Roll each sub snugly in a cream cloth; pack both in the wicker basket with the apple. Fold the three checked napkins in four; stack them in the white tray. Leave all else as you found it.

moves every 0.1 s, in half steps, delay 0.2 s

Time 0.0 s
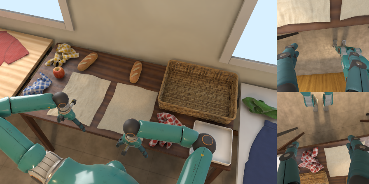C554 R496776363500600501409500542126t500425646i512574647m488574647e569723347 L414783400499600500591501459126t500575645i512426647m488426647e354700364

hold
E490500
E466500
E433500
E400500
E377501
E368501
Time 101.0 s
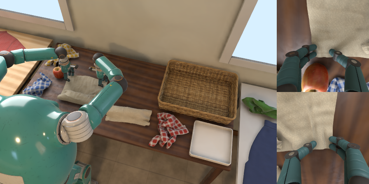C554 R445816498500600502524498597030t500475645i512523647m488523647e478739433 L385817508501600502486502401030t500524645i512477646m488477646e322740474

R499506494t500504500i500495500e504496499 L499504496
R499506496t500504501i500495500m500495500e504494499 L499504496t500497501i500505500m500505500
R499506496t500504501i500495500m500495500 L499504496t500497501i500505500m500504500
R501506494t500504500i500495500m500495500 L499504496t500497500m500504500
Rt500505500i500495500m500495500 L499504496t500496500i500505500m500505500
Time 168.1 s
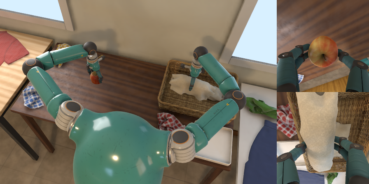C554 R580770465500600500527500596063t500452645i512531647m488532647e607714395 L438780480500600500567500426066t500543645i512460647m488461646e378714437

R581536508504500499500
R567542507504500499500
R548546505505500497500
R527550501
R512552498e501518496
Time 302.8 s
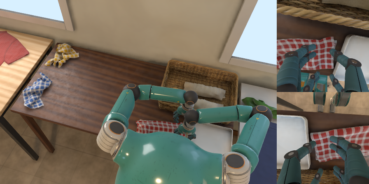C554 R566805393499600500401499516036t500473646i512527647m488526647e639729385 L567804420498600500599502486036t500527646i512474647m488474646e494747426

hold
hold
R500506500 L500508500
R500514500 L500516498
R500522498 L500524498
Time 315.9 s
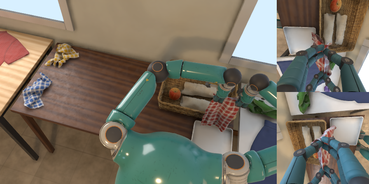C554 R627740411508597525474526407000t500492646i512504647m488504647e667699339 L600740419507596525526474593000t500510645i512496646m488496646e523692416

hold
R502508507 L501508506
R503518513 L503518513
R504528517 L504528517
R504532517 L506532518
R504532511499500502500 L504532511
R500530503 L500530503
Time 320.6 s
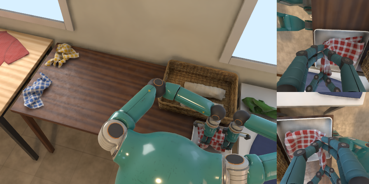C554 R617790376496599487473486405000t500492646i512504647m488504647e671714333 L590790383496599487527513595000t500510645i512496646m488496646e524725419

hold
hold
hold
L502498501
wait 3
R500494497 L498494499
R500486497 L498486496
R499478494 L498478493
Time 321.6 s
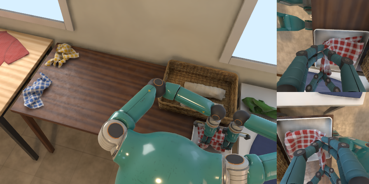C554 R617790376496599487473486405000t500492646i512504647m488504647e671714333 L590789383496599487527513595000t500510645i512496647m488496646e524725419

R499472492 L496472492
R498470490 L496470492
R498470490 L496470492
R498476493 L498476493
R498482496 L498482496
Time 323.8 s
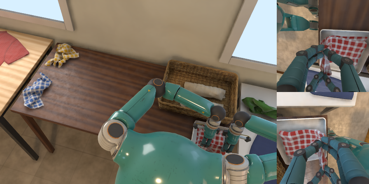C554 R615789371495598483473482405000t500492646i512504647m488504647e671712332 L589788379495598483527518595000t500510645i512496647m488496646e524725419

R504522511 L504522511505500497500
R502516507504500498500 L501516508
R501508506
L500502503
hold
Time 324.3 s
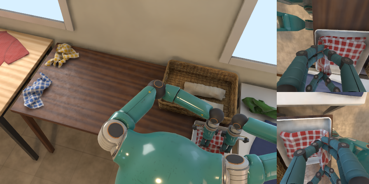C554 R616795374497599487473486405000t500492646i512504647m488504647e671716333 L590794381496599486527514595000t500510645i512496647m488496646e524728418

hold
hold
hold
R502508507 L504506508503500500500
R506516518503500500500 L505516519
R509524530506500499500 L509524530504500498500
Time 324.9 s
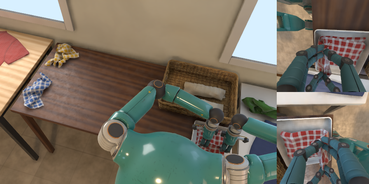C554 R616795374497599487473486405000t500492646i512504647m488504647e671716334 L590794382497599487527514595000t500510645i512496647m488496646e524728418

R511530540507500498500 L509530539507500498500
R510532545507500498500 L511530546507500498500
R511528546507500498500 L513528547507500498500
R514526548507500498500 L514526548507500498500
R513524550507500498500 L514524548507500498500
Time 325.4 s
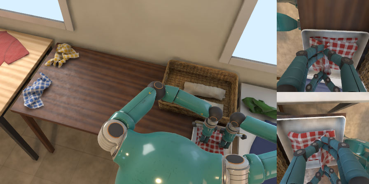C554 R619802384498600492473491404000t500492646i512504647m488504647e670721338 L592801391498600491527509596000t500510645i512496647m488496646e524730418

R513522547507500498500 L513522547507500498500
R513520544507500498500 L513522544507500498500
R511520540507500498500 L512520539507500498500
R509520533507500498500 L510518532507500498500
R506520518 L505518519
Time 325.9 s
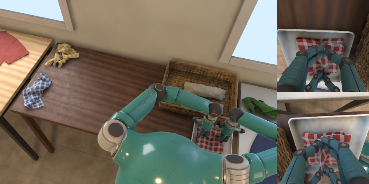C554 R622808397499600497473497404000t500492646i512504647m488504647e668726343 L596808404499600497527503596000t500510645i512496647m488496646e525732417

R502518507 L502518507
R500514500 L502514501
R500510500 L500510500
hold
R500502500
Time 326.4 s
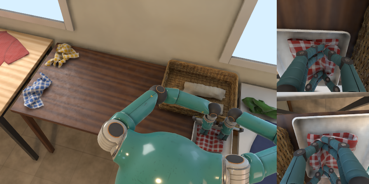C554 R623812400500600500473500404000t500492646i512504647m488504647e667729345 L597812408500600500527500596000t500510645i512496647m488496646e526734415

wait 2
R500502500 L500502500
R500504500 L500506500
R500506500 L500508500
R500508500 L500508500
R500508500 L500510500
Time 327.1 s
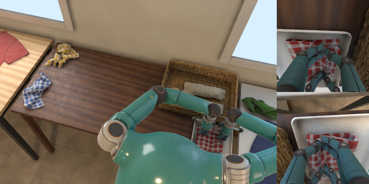C554 R623813400500600500473500404000t500492646i512504647m488504647e667730345 L597813408500600500527500596000t500510645i512496647m488496646e526735415

R500510500 L500510500
R500510500 L500508500
L499508502
hold
hold
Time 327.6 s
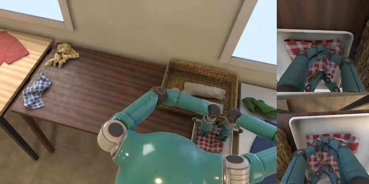C554 R623815400500600500473500404000t500492645i512504647m488504647e667731346 L597815407500600500527500596000t500510645i512496647m488496646e526736415

hold
hold
L499504502
R502502501 L499502502
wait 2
R500502503t500507497 L499502502
R502502504t500501498i500500498m500500498 L499502504t500499499i500499499m500498500
R502502507t500491500i500511500m500511500 L501502506t500508500i500488500m500488501
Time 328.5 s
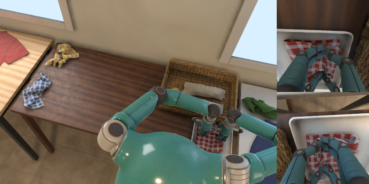C554 R623815400500600500473500404000t500492645i512504647m488504647e667731346 L597815408500600500527500596000t500510645i512496647m488496646e526736415

R502502507t500484500i500519499m500519499 L501502506t500514500i500481500m500481501
R501500506t500482501i500519500m500520500 L501502506t500514501i500482501m500480501
R502500504t500485501i500513500m500518500 L502500504m500483500
R502500504t500489500i500506500m500508500 L502500504t500504500m500493500
R501500506m500501500 L502500504i500498500m500499500
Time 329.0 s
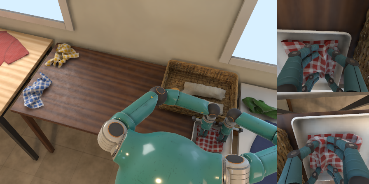C554 R624815402500600500473500404026t500478645i512521646m488521646e667731346 L597815409500600500527500596026t500522646i512480647m488479647e526736415

R501502506t500498500i500499500m500499500 L502500504
R502502504t500507499i500496499m500496499 L502500504
R502502504t500515497i500490498m500492498 L502500504
R502502504t500521494i500486496m500487497 L502500504
R502500504t500516495 L502500504
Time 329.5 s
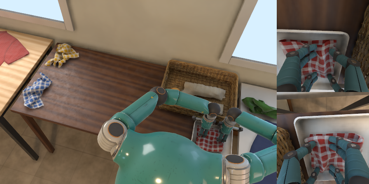C554 R624815403500600500473500404032t500474645i512522646m488524646e666731347 L598815410500600500527500596032t500525645i512476647m488475646e526736414

R502500504t500507499i500494499m500494499 L501500506
R500500503t500499502i500499501m500499501
Rt500496503i500502502
Rt500496503i500502502m500502502 L500502500
Rt500497502
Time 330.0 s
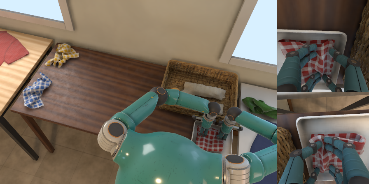C554 R624815404500600500473500404006t500490642i512511644m488514644e666731347 L598815411500600500527500596032t500525645i512476647m488476646e526736414

Rt500497502i500501501
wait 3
Rm500501501
R502500501i500501501 L500498500
R500498503t500499501
R500496503 L502494501
R500494503 L502492501
R500492500i500499500m500499500 L499490502
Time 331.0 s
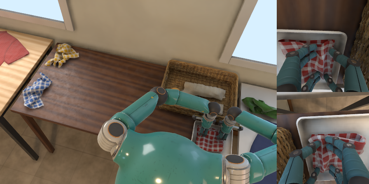C554 R624814404500600500473500404013t500485645i512514646m488516647e666731348 L598815411500600500527500596032t500525645i512476647m488476646e526736414

R500484500 L497482500
R500474497t500497500i500504500m500502500e504478498 L497474500
R500466497t500491500i500510500m500508500 L496468499
R498466493t500491500i500510500 L494464495
R496468483 L491462492
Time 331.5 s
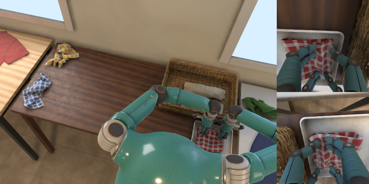C554 R624812404500600500473500404013t500484646i512513647m488516647e667729347 L598811411500600500527500596032t500525645i512476647m488476646e526733416

R492470472 L486462489
R489472460 L478460482
R486472452 L475458480
R487478456 L478466482
R490484465 L483476486
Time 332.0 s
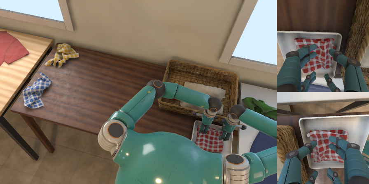C554 R623802398500600500473500404031t500475646i512524647m488524647e669723343 L594800408500600500527500596032t500525645i512476647m488476646e522727419

R495492481 L491488492
hold
L500500500
hold
R498500499t500501500m500499500 L502500501t500496500i500505500m500504500
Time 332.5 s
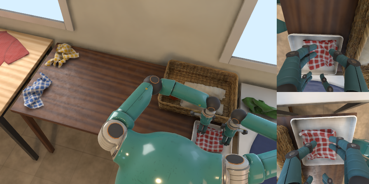C554 R621799391500600500473500404032t500475646i512524647m488524647e670720339 L591795405500600500527500596032t500525645i512476647m488476646e519724422

R499502494t500505499i500496499m500496499 L509506505t500495500i500506500m500505500
R499504489t500503500i500497500m500497500 L519512508t500495500
R498506483t500506498i500495499m500495499 L529518509t500495500i500506500m500505500
R498508480t500499500i500501500m500501500 L537522512t500495500i500506500m500505500
R500510482t500499500i500500501m500501500 L537524512t500495500i500506500m500505500
R497512485t500498501i500501501m500501501 L532524511t500495500i500506500m500505500
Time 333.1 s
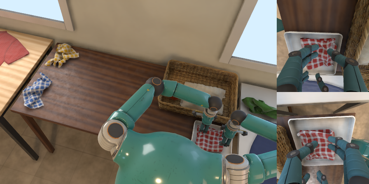C554 R620799389500600500473500404025t500479645i512521646m488521646e670720337 L594797407500600500527500596021t500520645i512482647m488481646e522725420

R498512490 L525524508t500495500m500505500
R499512494 L519526505t500496500m500505500
R498514496 L514526501t500498499i500502499m500501499
R500516497 L513524497t500493497i500506497m500505498
R501518498 L511524499t500498499i500502499m500502499
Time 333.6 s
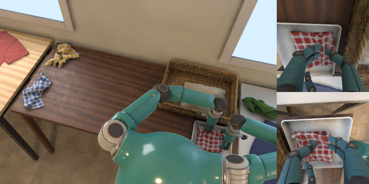C554 R620802385500600500473500404026t500478645i512521647m488521647e671721336 L602803409500600500527500596008t500513645i512489647m488487647e530730413

R500518500 L508524499t500495498i500505498m500505499
R498520499 L504522501t500493497i500506498m500507498
R500520500 L503518500t500492497i500507498
R500522500 L502514501i500504499
R500522500 L502512501t500506503i500495502m500496502
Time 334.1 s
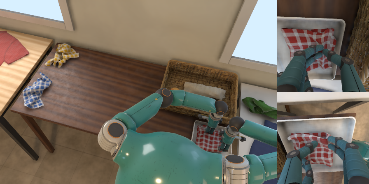C554 R620807385500600500473500404026t500478645i512521647m488521647e670723336 L605810409500600500527500596000t500506643i512495645m488493645e532734410

R500520500 L500512503
R500518500 L500512503m500496502
R500514500 L502510501i500497501
R500512500 L502510501
R500508500
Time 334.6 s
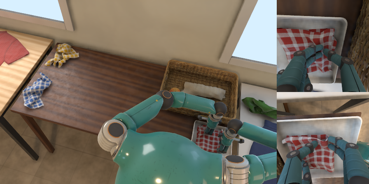C554 R620813385500600500473500404026t500478645i512521647m488521647e670727337 L605813410500600500527500596001t500509645i512492646m488492646e533736408

R500506500 L500504500
R500502500i500500499 L500502500
hold
hold
hold
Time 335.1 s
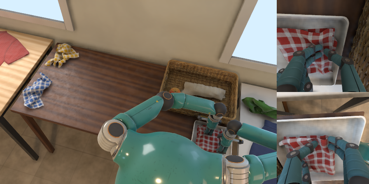C554 R620815385500600500473500404026t500478645i512521647m488521647e670728337 L605815410500600500527500596002t500510645i512491646m488491646e533737408

Ri500499500
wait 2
R500502500
R500504500
R500504500
Ri500499501
hold
Rm500500499
hold
R500502500t500493500i500508500m500508499
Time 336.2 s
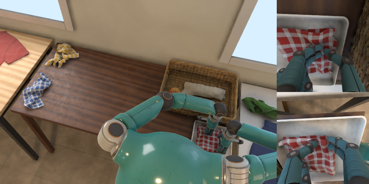C554 R620815385500600500473500404026t500478645i512520647m488521647e670728337 L605815410500600500527500596002t500510645i512491646m488491646e533736408

Rt500492500i500510499m500508500
R500502497i500512499
R498500496t500496500i500509499
R498500496i500503500
R500500497t500498500i500498500
R500500497t500499500
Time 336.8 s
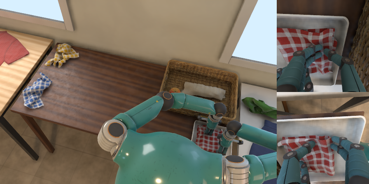C554 R620815384500600500473500404042t500471645i512531646m488528646e670728337 L605815410500600500527500596002t500510645i512491646m488491646e533737408

R498500496t500502500i500499500m500499500
R498500496t500501500i500499500m500501500
hold
hold
hold
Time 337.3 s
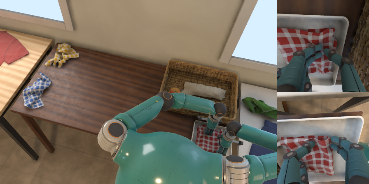C554 R620815383500600500473500404041t500470645i512530646m488528646e670728336 L605815410500600500527500596002t500510645i512491646m488491646e533737408

hold
R500498500 L500498500
R500494500 L500494500
R500488500 L500488500
R500484500 L500484500
R502482501 L498482499
R502476504 L494476498
R501470506 L488470498
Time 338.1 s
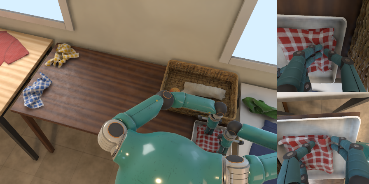C554 R619813383500600500473500404042t500470645i512530646m488529646e670727336 L605813410500600500527500596003t500510645i512491647m488491646e533735409

R502464507 L484464500
R502460507 L481462498
R502458510 L473458495
R501456514 L463454495
R500452518 L453450495
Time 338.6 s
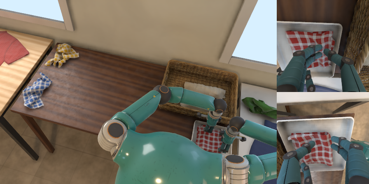C554 R620804385500600500473500404042t500470645i512530646m488529646e671722335 L602804409500600500527500596003t500510645i512491647m488491646e529730413

R500450518 L447450495
R502458517 L453458495
R501468514 L463470495
R501484508 L478484498
R500494503
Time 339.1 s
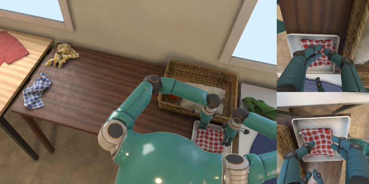C554 R620792389500600500473500404042t500470645i512530646m488529646e670716336 L590792408501600500527500596003t500510645i512491647m488491646e518722423

hold
hold
hold
B500501500
B500503500
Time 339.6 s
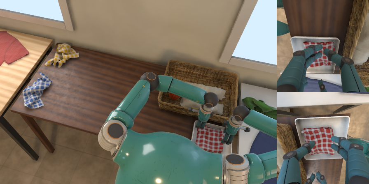C554 R620790390500600500473500404042t500470645i512530646m488529646e670716337 L587790408500600500527500596003t500510645i512491647m488491646e515721424

L500500500 B500506500
B500508500
B500510500
B500512500
B500514500
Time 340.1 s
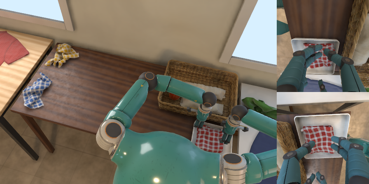C554 R617790390500600500473500404042t500470645i512530646m488529646e668716337 L585790408500600500527500596003t500510645i512491647m488491646e514721425

B500516500
B500518500
B501521500
B501523500
B500524499
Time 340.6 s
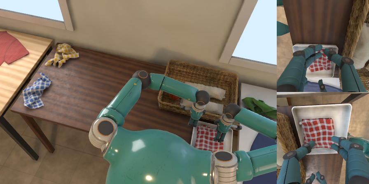C554 R609790393500600500473500404042t500470645i512530646m488529646e661716340 L577790411500600500527500596003t500510645i512491647m488491646e506721427

B500525499
B500527500
B500529500
B500531500
B500533500
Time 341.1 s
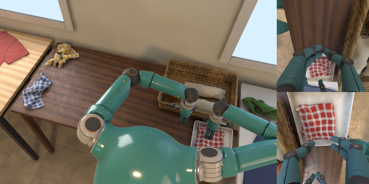C554 R596790396500600500473500404042t500470645i512530646m488529646e648716343 L564790414500600500527500596003t500510645i512491647m488491646e493721431

B501534500
B501535499
B500536499
B500537500
B500538500
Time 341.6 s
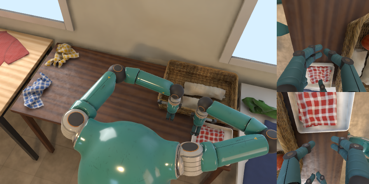C554 R579790402500600500473500404042t500470645i512530646m488529646e631716348 L547790420500600500528500596003t500510645i512491647m488491646e477721436

B500539500
B500539500
B501540500
B501540499
B501541499
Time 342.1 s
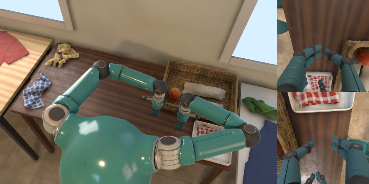C554 R559790407500600500473500404042t500470645i512530646m488529646e611716354 L527790425500600500528500596003t500510645i512491647m488491646e457721441

B500541500
B500541500
B500541500
B500541500
B500540500
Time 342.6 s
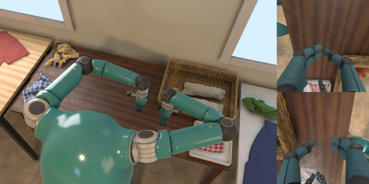C554 R538790414500600500472500404042t500470645i512530646m488529646e590716360 L506790432500600500528500596003t500510645i512491647m488491646e436721448

B501540499
B501539499
B500539500
B500538500
B500537500
